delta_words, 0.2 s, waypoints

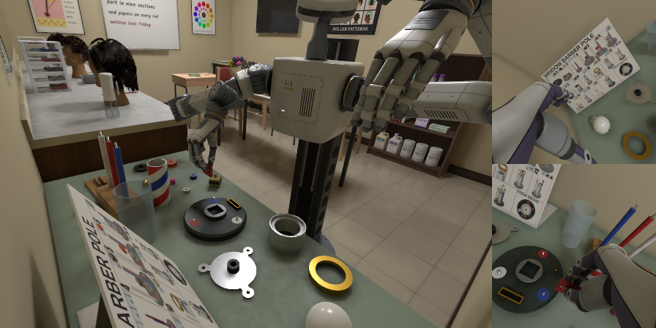R -101 341 684, 17 97 -20, -76 0 -65, 4, tips 15 38 124, 24 56 125, 7 57 126, -10 42 56, -22 41 51. L 207 87 367, 0 100 0, 80 0 60, 96, tips 15 12 123, 21 -106 124, 4 -106 125, -13 -107 122, -28 -104 102. Base. Camera 470, 2 44 90, 100 -5 0

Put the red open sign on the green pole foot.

R right 46 down 17 near 28 tipaway 0 close 4t501510497i499495498m499495498r500500500l500500500 L down 1 tipaway 1 B500500500
